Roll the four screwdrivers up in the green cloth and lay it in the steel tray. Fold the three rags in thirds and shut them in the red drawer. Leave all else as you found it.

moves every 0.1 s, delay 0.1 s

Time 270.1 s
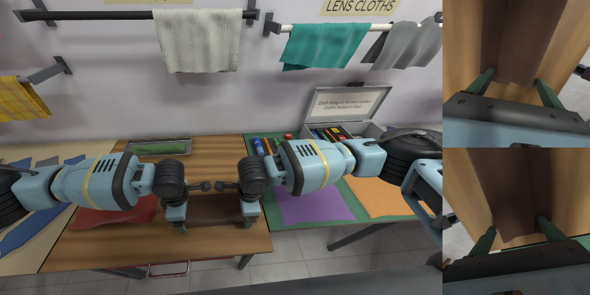C546 R518634300500600500492500600090e594559297 L469632299500600500508500400089e396565281 E495545

R500502498500500500491 L500501498500500500491
R500500497 L500500497
R501500495500500500490 L500500496500500500489
R501500494500500500488 L500500494
R501500493500500500490 L501500493500500500490
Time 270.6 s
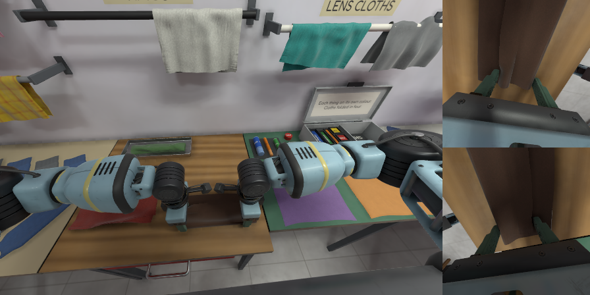C546 R518635298500600500492500600066e594560297 L470633298500600500508500400066e395566281 E495545

R500500493500500500488 L501500493500500500487
R500500493500500500490e499497501 L501500493500500500490
R500500493500500500488 L500500493500500500488
R500500494500500500485 L500500493500500500487
R501500494 L500500494
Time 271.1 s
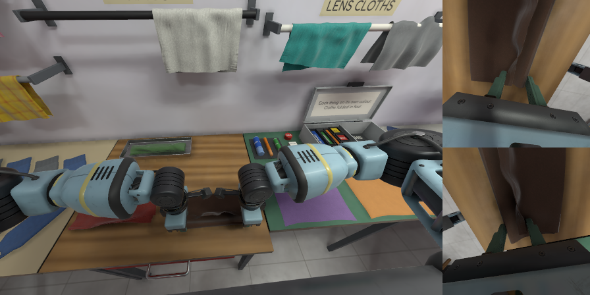C546 R518634295500600500492500600042e594559297 L470633294500600500508500400041e395567281 E495545

R501500495500500500497 L501500495500500500495
R500500496 L501500496
R500500497
R500498499 L500498499
R500495500500500500504 L500495500500500500506
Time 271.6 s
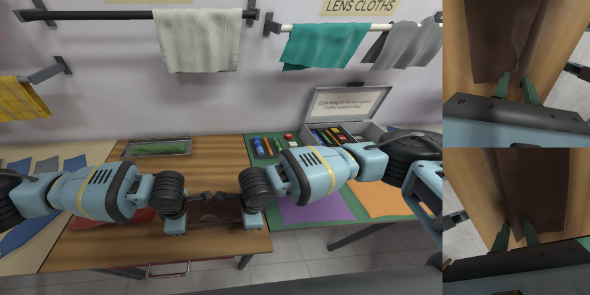C546 R519634292500600500492500600030e595559297 L470633292500600500508500400028e395567280 E495545

R500491500 L500491500
R500488500500500500506 L500489500500500500510
R500486500 L500487500
R500486500 L500487500
R500491500 L500492500
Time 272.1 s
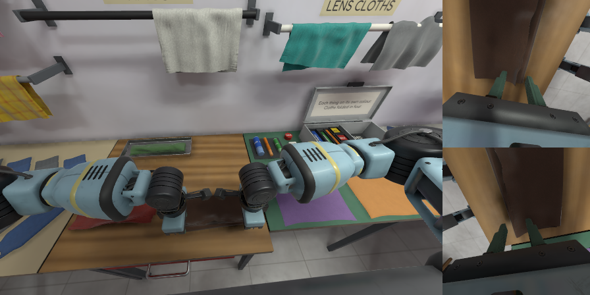C546 R519629292500600500492500600040e595557297 L470628291500600500508500400039e394565281 E495545

hold
L500500500
hold
R500499502501500500500 L500499502501500500500
R498493510507500500500 L499494509507500500500e499492501
R497488518513500501497 L498488517513500501500
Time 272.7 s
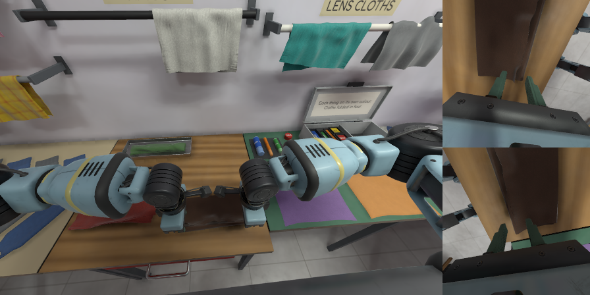C546 R519627293500600502492498600040e595556297 L470626292500600502508502400039e394564281 E495545

R497485522516500501500 L497485521516500502500
R498485523517500501500 L497485521517500502497
R497484523517500502500 L497485522517500501500
R497485522517500501500 L497485521517500501500
R497484521517500501500e496490502 L497484520517500501500
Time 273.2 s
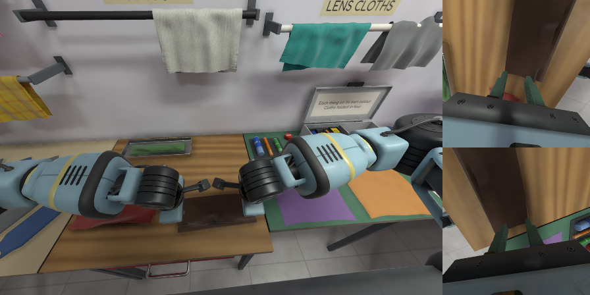C546 R517619305497595531493469595037e595551298 L469618303498595531508531405036e393559282 E495545

R497484521517500501500e496490502 L498484519517500502500
R497484520517500501500e496493502 L498484519517500502500
R497484519517500501500e496495502 L498484518516500502500
R498484518516500501500e496497501 L497484518516500501500
R498484518516500501497e495497501 L498484517517500501500
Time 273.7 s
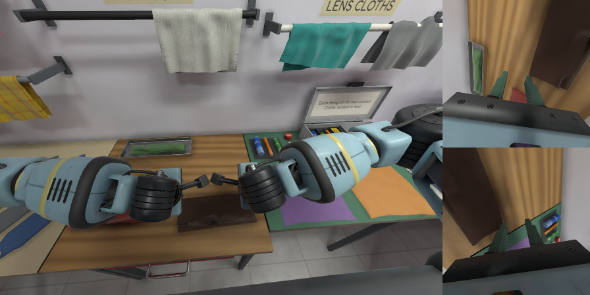C546 R515610316495581559494441580037e592547299 L467609313495581558507559419036e394555282 E495545

R498484517517500501497e495496502 L498484516517500501500
R498483516517500501500 L498484515517500502500
R498483515517500501500 L498483515517500502500
R498483515517500501500 L499483514516500502500
R498483514517500501500 L498483514516500501500
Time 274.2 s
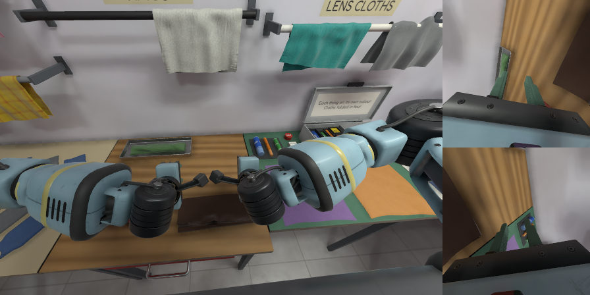C546 R514601325494559581495419559034e590545300 L466600322494559581505581441036e394554283 E495545

R498483514517500501500 L498483514517500501500e502496502
R498483514516500501500 L497483514517500502500
R499482514516500501500 L498483513517500502500
R499482514517500501500e493496502 L499483513516500501500
R498483513517500501500e490497502 L499483513516500501500
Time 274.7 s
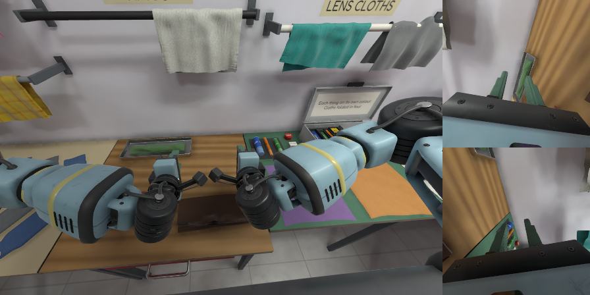C546 R513591333493529596498404528034e586544301 L465590330493529596503596471036e396553284 E495545

R498482513517500501500e492498502 L498482513517500502500
R499482512516500501500e494498502 L498482512517500502500
R498482512516500502500 L498482512516500502500
R498482512517500501500e496505501 L499481512516500501500
R499482512517500501500e500511500 L499482512517500501500
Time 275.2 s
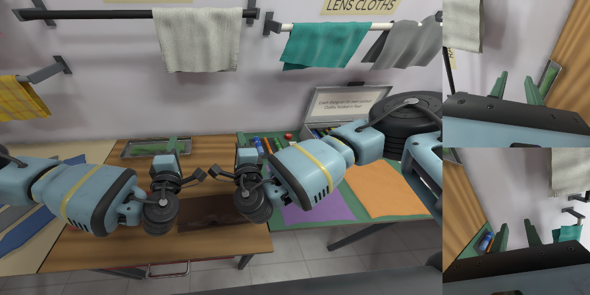C546 R512582339492501600500400501034e583543302 L465581336492501600500600499036e397553285 E495545

R499482511516500501500e502513499 L499483511517501502500e502504501
R499482510516500501500e503514499 L499482511516501502500e499510498
R499481510517500501500e502513499 L498481510516500501500e498513497
R499482510517500501500e502513499 L498482510516500501500e499514497
R499482509517500501500e502513499 L499482509517500502500e499514497
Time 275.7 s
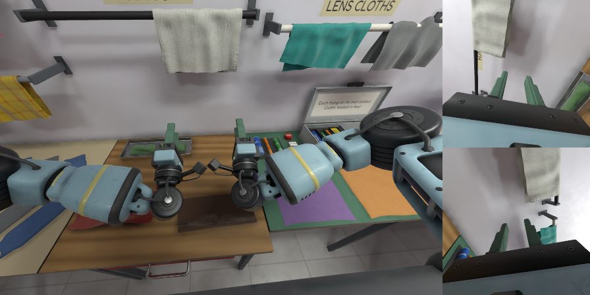C546 R512572345493471595502404471034e584550302 L464572342493471595499596529036e398556285 E495545

R499481509516500501500e502512499 L499480509517500502500e500512498
R499481508516500501500e501512499 L499482508516500502500e502508500
R499480508517500501500e500512498 L499480508516500501500e503507500
R499481507517500501500e500511498 L500480508517500501500e504508500
R499481506516499501500e499511499 L499481507517500502500
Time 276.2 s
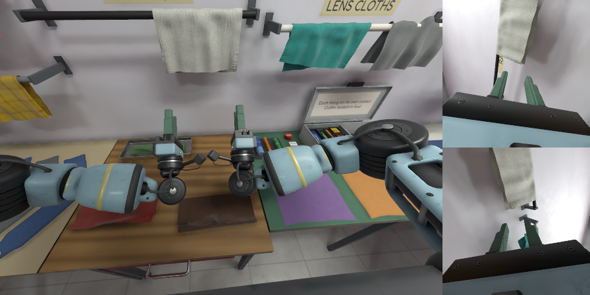C546 R511561350494440580504420440034e584558301 L463560347494440580496580560036e399563284 E495545

R499483505515499501500e499510499 L499483506515500502500
R500489503509500500500e499506499 L500488504509500501500
R500495501503500500500
hold
R500501500500500500500
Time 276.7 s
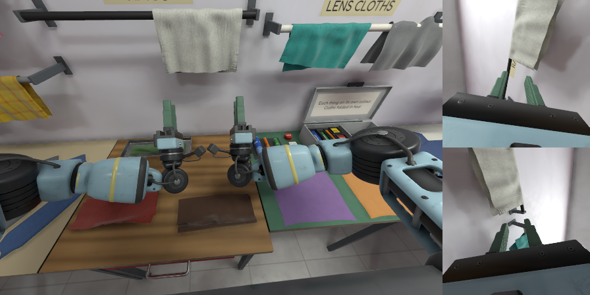C546 R511556351494429571506429430034e583561301 L463555349495429571494571570036e401562285 E495545

hold
hold
B501500500
B502500500
B504500500
B505500500
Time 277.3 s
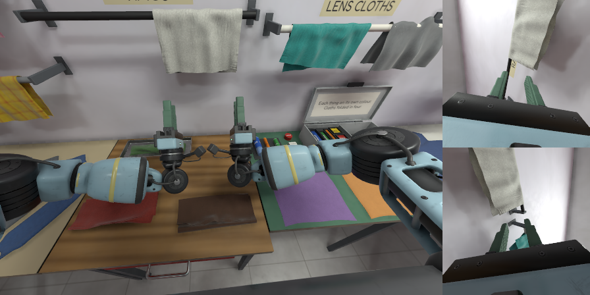C546 R511556351494429571505429430034e583561301 L463555349495430571494571570036e401562285 E495545

B507500500
B508500500
B509500500
B509500500
B510500500
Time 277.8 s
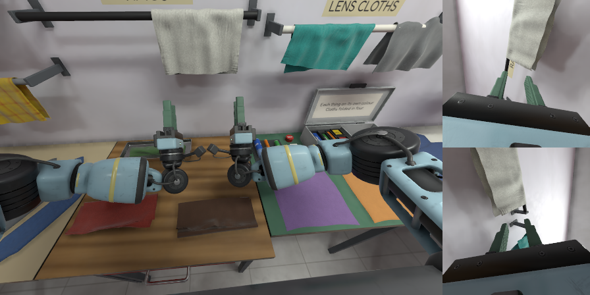C546 R511556351494429571505429430034e583561301 L463555349495430571494571570036e401562286 E495545

B510500500
B510500500
B510500500
B510500500
B510500500
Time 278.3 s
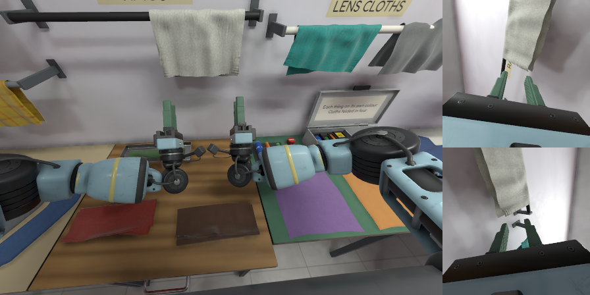C546 R511556351494429571505429430034e583561301 L463555349495430571494571570036e401562285 E495545

B509500500
B507500500
B506500500
R500499499 B504500500
B503500500
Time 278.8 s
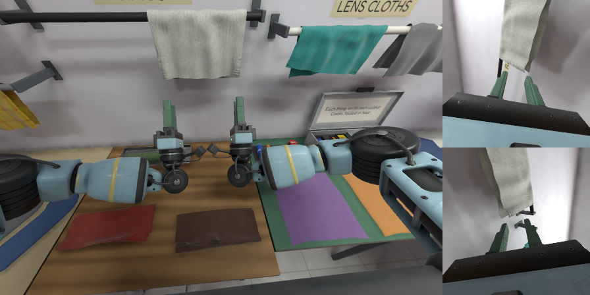C546 R511556351494429571505429430034e583561301 L463555349495430571494571570036e401562285 E495545

hold
hold
hold
hold
hold
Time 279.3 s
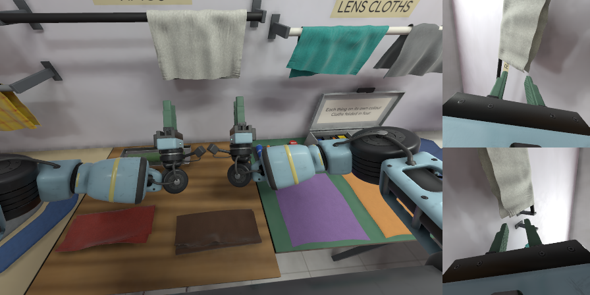C546 R511556351494429571505429430034e583561301 L463555349495430571494571570036e401562285 E495545

hold
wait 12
R499498511504500500500e497509499 L498498510504500500497
R497495523509500501500e491514499 L497496521509500501496
R497495528510500501500e484509502 L497495525510500501500
R497494526510500500497e481502503 L497495523510500501500
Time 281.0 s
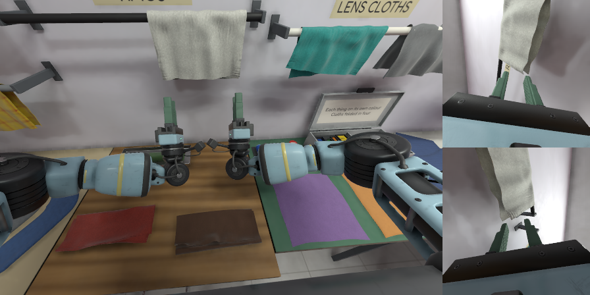C546 R510555358495424565506435424034e582564300 L462554354495424565494565576032e403562286 E495545

R497492522509500500500 L496494520509500501500
R497492519508500501500 L497493518508500501500
R498494517506500501500 L498494516506500501500
R499493514505500500500 L498493513505500500497
R499492510504500500500 L499493509504500500500
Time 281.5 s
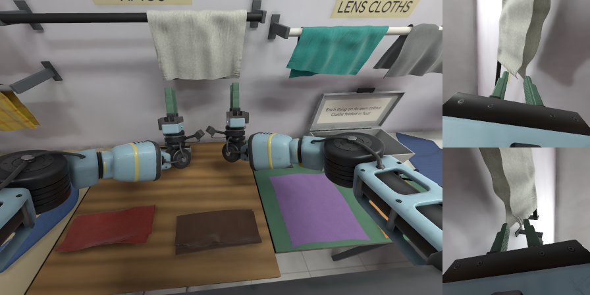C546 R509551369496414552506448415031e570565302 L461550365496414552493552585029e412564289 E495545

R499492506 L500492505
R500491503 L499491502
R500491501 L499491501500500500500
R500491500 L500491500
R500490500 L500491500
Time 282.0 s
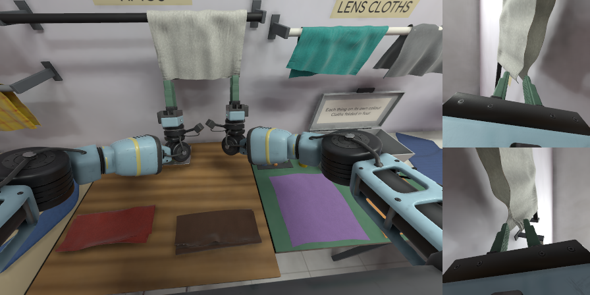C546 R508546371496414550507450414031e570563302 L461546367496413550493550586029e413562290 E495545

R500489499 L500490500
R500489499 L500489499
R500489500500500500497 L500488499
R500489500500500500509 L500489500e498491501
R500493499 L500493500
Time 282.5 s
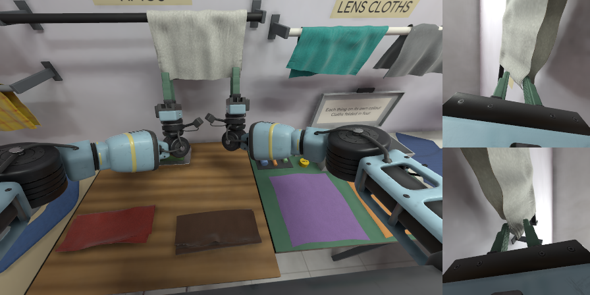C546 R508541371496414550506450414028e571561303 L461540366496413550493550586029e411560290 E495545

hold
hold
hold
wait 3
R500505500e498500500 L500500500500500500495
R500510500e496502500 L500500500500500500490
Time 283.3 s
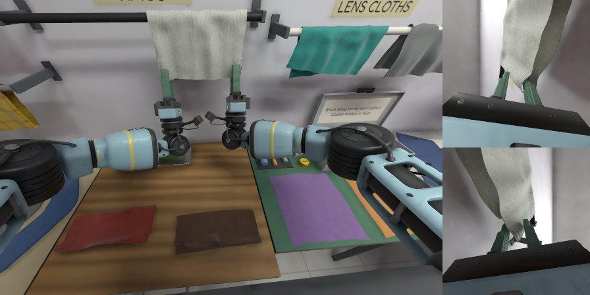C546 R508540371496414550506450414030e572560303 L461539366496413550493550586029e411558290 E495545

R500512499
R500511498 L500500500500500500495
R500510497
R500509497 L500499500500500500495
R500509497
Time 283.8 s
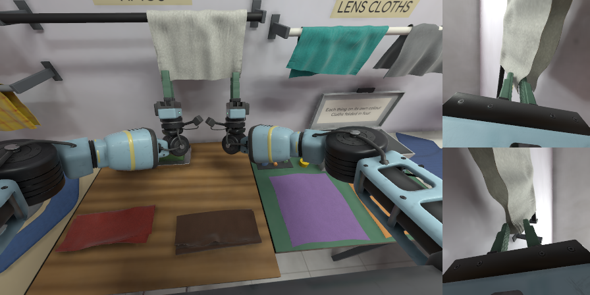C546 R508545370496414550506450414030e571562303 L461539366496413550493550586014e411558290 E495545

R500508497 L500500500500500500497
R500507496
R500506494 L500500500500500500495
R501506494
R501505494
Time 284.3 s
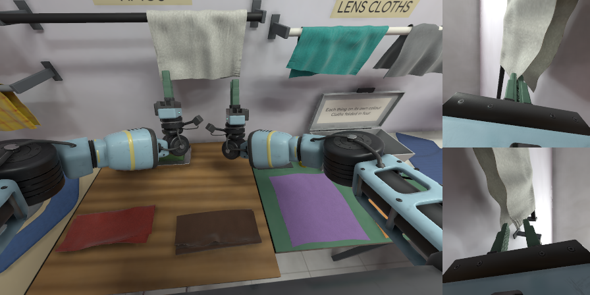C546 R508550367496414550507450414030e571565302 L461539366496413550493550586002e411558290 E495545

R500503496
hold
hold
hold
hold
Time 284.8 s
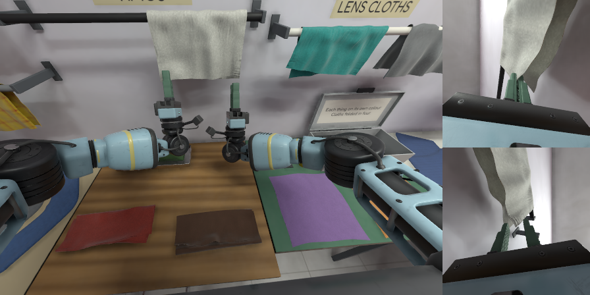C546 R509551366496414550506450414030e572565302 L461539366496413550493550586002e411558290 E495545

hold
hold
hold
hold
hold
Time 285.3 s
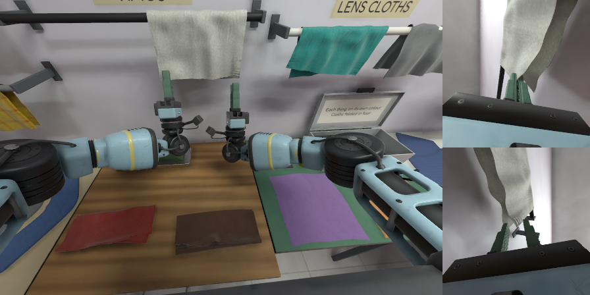C546 R509551366496414550506450414030e572565302 L461539366496413550493550586002e411558290 E495545

hold
hold
hold
hold
R501496501
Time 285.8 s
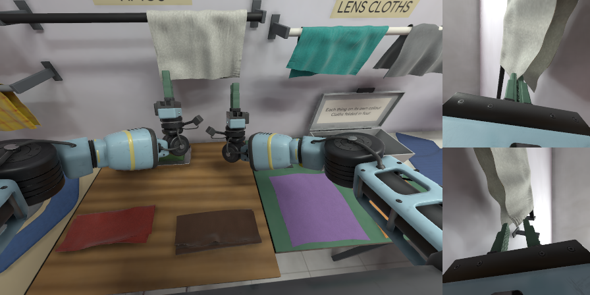C546 R509551366496414550506450414030e572565302 L461539366496413550493550586002e411558290 E495545

R502492503
R502490504
R501492504
R500495505
R500497506
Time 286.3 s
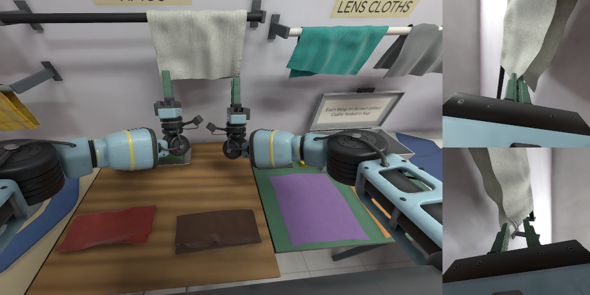C546 R509547368496414550506450414030e572563302 L461539366496413550493550586002e411558290 E495545

R500498506
R500498504
R499497502
R499496501
R500495500
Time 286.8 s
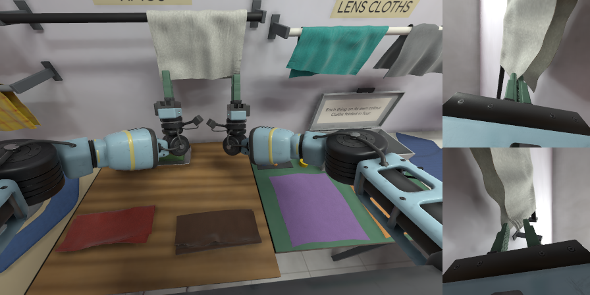C546 R509546370496414550506450414030e571563302 L461539366496413550493550586002e411558290 E495545

R500494500
R500492500e501492502
R501491500
R501491499
R500491499
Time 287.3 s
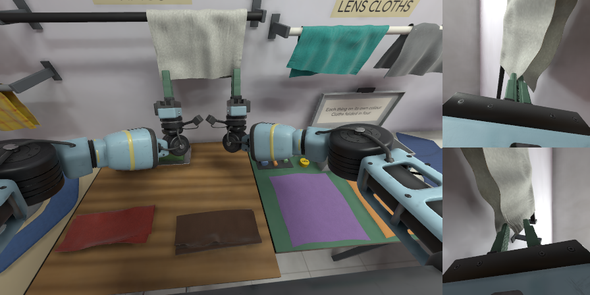C546 R509542370496414550506450414030e572560303 L461539366496413550493550586002e411558290 E495545

hold
R500498500
hold
hold
hold
R499500500500500500495
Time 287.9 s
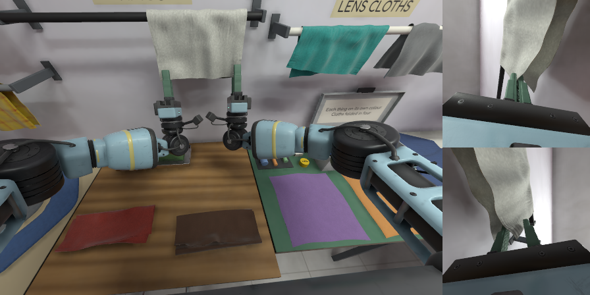C546 R509539370496414550506450414030e573559303 L461539366496413550493550586002e411558290 E495545

R498500500500500500485
R498500500
R498500500
hold
hold
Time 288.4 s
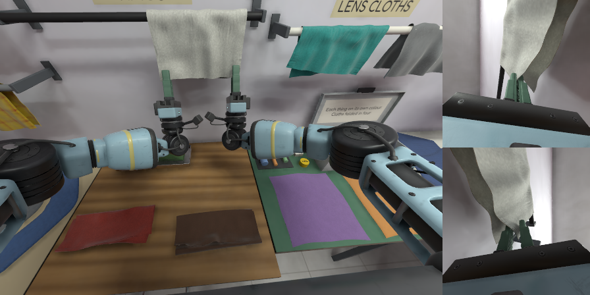C546 R508539369496414550506450414015e572559303 L461539366496413550493550586002e411558290 E495545

R501500500500500500493
R501500500500500500493
R500499500500500500495
hold
hold
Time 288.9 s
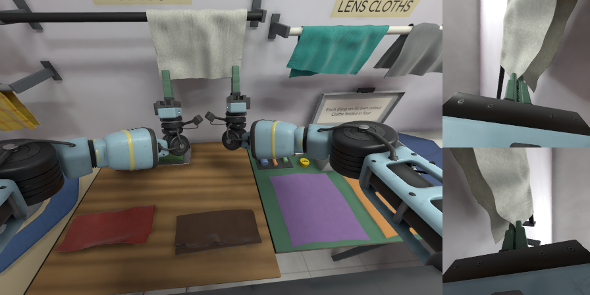C546 R508539369496414550506450414002e572559303 L461539366496413550493550586002e411558290 E495545

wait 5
R500501499 L500500499
R501502492497500500500 L501502492497500500500
R502504485494500500500 L501503485494500500500
R503503481493500500500 L501503482493500499500
R503504480493500499500 L501503482493500499500e486495494
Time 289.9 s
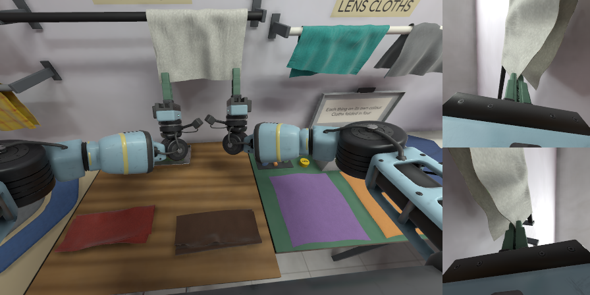C546 R509540364496417556506444418002e578558302 L461540361496417556494556582002e406557288 E495545

R503505481493500499500 L502503482493500499500e488494495
R502505481493500499500 L502503481493500499500
R502505481494500500500e511497498 L502504481493500500500
R503503481494500500500 L501503481494500500500
R503503481494500500500 L501503481495500499500
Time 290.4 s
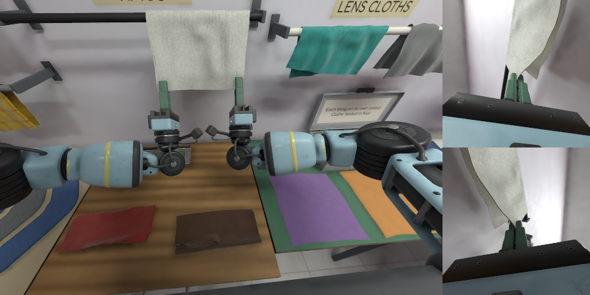C546 R511543354495425566506434425002e585557301 L462542351495425566494566575002e399555285 E495545

R503504481494500499500 L502504481494500499500
R503504480495500499500 L503503480494500500500
R503504480495500500500 L503503480495500500500
R503504480495500500500e510513495 L503504480495500499500
R503504480495500500500e511519493 L503504480495500499500e495511495
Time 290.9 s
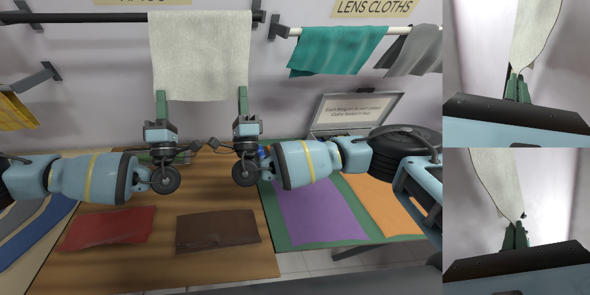C546 R512544344494432573505427432002e590558299 L463544341495432573495573568002e396556283 E495545

R504505480495500499500e510519492 L504503480495500500500e494517493
R503503480495500499500e508513494 L503502480496500500500e495518493
R503504481495500500500e506513494 L503503481496500499500e497514495
R503503481496500500500e505515493 L503503481496500499500e498514495
R503503482496500500500e505513494 L503502481496500500500e499516494
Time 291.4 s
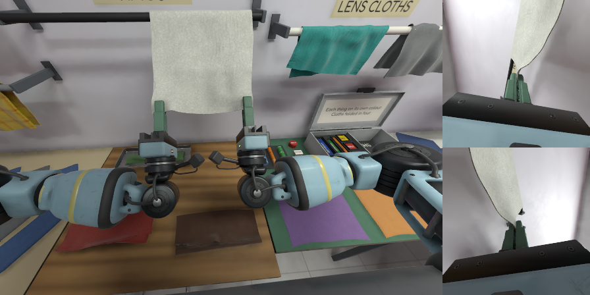C546 R514546333494439579505421439002e594567296 L465545330494438579495579561002e393563280 E495545

R503503482496500499500e504514494 L503503481496500500500e499520494
R503503481496500499500e504517492 L503502482496500500500e501521494
R503503481496500500500e503520491 L504502482496500499500e502521493
R503502482496500500500e502521490 L504501482496500499500e504521493
R503502484497500500500e501520490 L503502483496500500500e504520493
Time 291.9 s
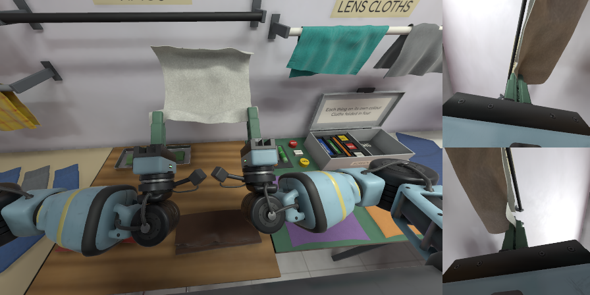C546 R516548322493446584504416446002e597578291 L466547319494446584496584554002e393576276 E495545

R502502490498500500500e501513494 L502502489e503513496
hold
hold
R500500500
hold
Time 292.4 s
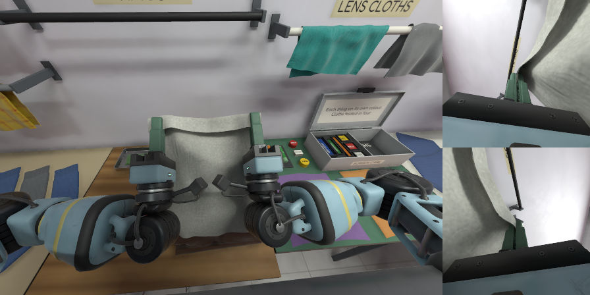C546 R517548319494447584504415447002e597581289 L467547316494447585496585553002e394579275 E495545

hold
hold
hold
hold
hold
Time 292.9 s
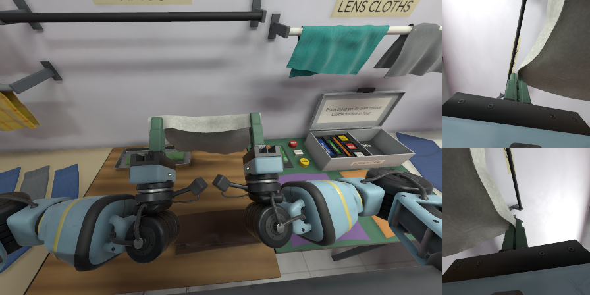C546 R517548319494447584504415447002e597581289 L467547317494447585496585553002e393579275 E495545

hold
hold
hold
hold
hold
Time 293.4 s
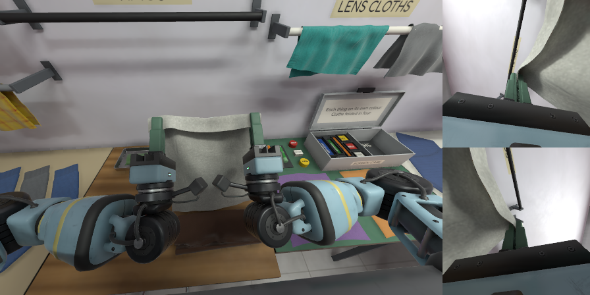C546 R517548319494447584504415447002e597581289 L467547317494447585496585553002e393579275 E495545

hold
hold
hold
hold
hold
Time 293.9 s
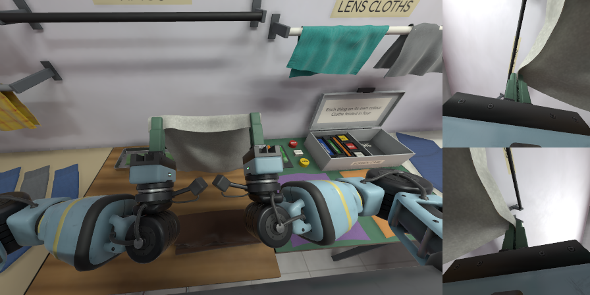C546 R517548319494447584504415447002e597581289 L467547317494447585496585553002e393579275 E495545

hold
hold
hold
hold
hold
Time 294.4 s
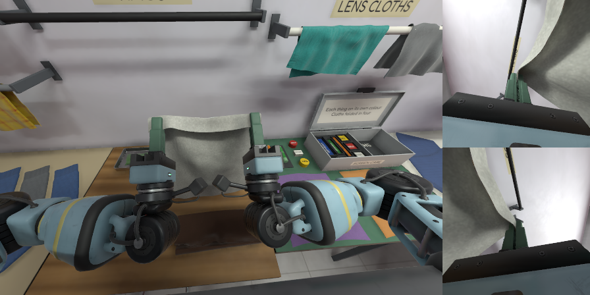C546 R517548319494447584504415447002e597581289 L467547317494447585496585553002e393579275 E495545

hold
hold
hold
hold
hold
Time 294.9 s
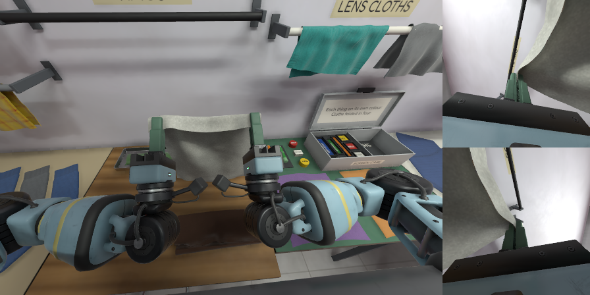C546 R517548319494447584504415447002e597581289 L467547317494447585496585553002e393579275 E495545

R501497507495500499500 L502497507496500499500
R503494514491500499500 L503494515491500499500
R504493518489500499500 L504493518489500499500
R504494518488500499500 L504494518488500499500
R504495519488500499500 L504495519488500499500
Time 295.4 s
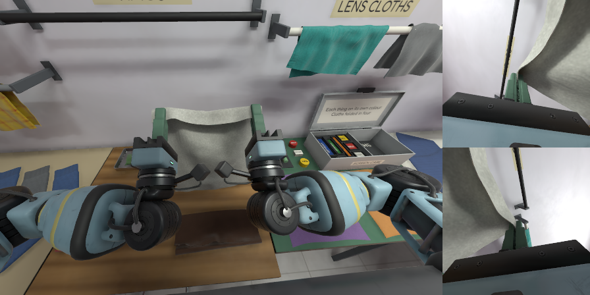C546 R518545326493460591503408460002e598577290 L468544323493460591497592540002e396576278 E495545

R504495519488500500500e504486504 L503496520488500499500e506489508
R504496520488500500500 L503496521487500499500
R504496521487500499500 L503497521487500499500
R504497523486500499500 L504498522487500499500
R504497524486500499500 L504497523486500499500
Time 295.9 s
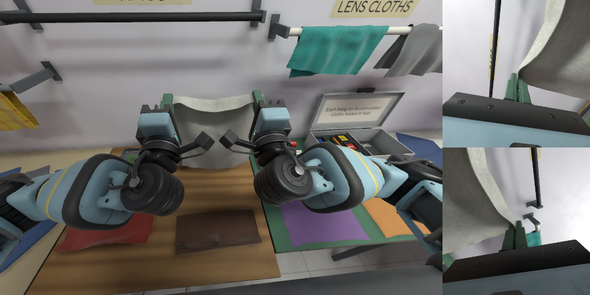C546 R520543336492480598502402480002e600572291 L470542334493480598498598520002e399572281 E495545

R505498525486500499500 L504497525485500499500
R505498525485500499500 L504498526485500499500e510486509
R504498526485500499500 L504499527485500499500e510486509
R504498525485500499500 L504499526486500498500e511487509
R503499524486500499500 L503500524486500498500
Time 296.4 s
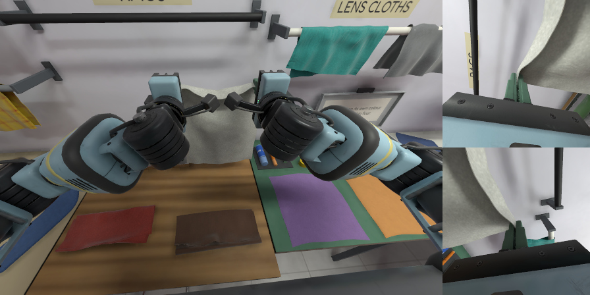C546 R522542350493506600500400506002e600565293 L472541348492507599500600493002e405566286 E495545

R503499523487500499500e497485505 L502498523487500499500
R502500521488500500500 L501499522488500499500
R502499520488500500500 L501500520489500499500
R501500519489499499500 L501501519489501499500
R501500518490499499500 L501500519490500499500
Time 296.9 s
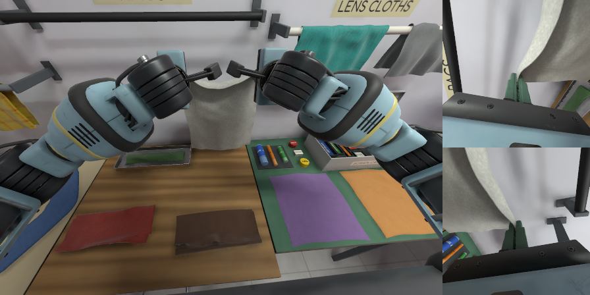C546 R523541362493529595498404529002e598558296 L474541359493529595502596471002e411560289 E495545

R501501516491500500500 L501501517491500499500
R501500514493500500500 L501501513493500500500
R500501510494500499500 L500501510494500500500
R500501507495500499500 L500501508495500499500
R500501506496500500500 L500501506496500499500
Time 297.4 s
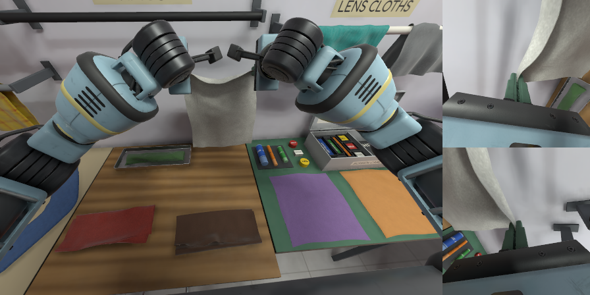C546 R524542370493543590496410543002e593554298 L474541367493543590503590457002e416556292 E495545

R500502505497500500500 L500502504
L500501502499500500500
hold
hold
hold
